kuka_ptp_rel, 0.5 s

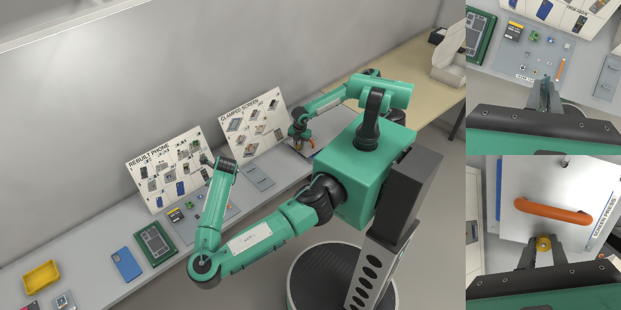R joints 76 53 -98 116 -106 77 142, 487 -239 43, 0 0 -100, -97 -24 0, 25. L joints 66 74 -60 134 -110 87 -123, 485 330 235, 41 0 -91, -1 -100 0, 11. Torso joints 645. Base. Camera -288 865 1357, 54 -45 -71, -71 -70 -9

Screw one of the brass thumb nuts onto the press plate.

R: PTP_REL {A1 -0.02, A2 -0.01, A3 0.02, A4 0.03, A5 -0.03, A6 0.01, A7 0.32}
R: GRIP(42.0)
L: GRIP(9.8)
